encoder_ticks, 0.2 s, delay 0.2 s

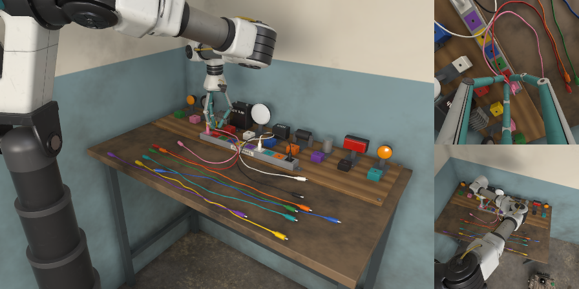R joints 58 50 -76 91 70 -80 -51, 587 -336 83, 0 0 -100, 0 100 0, 14, tips 0 -13 200, 12 7 199, -12 7 199. Torso joints 495. Base. Camera -589 -516 608, 88 13 -46, 14 -99 -1
2713,2621,1187,3080,2842,1139,1472,14,0,-13,200,12,7,199,-12,7,199,495,0,0,2048

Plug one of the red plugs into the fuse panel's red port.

2713,2620,1187,3081,2841,1139,1473,0,0,-4,200,5,3,199,-5,3,199,495,0,0,2048
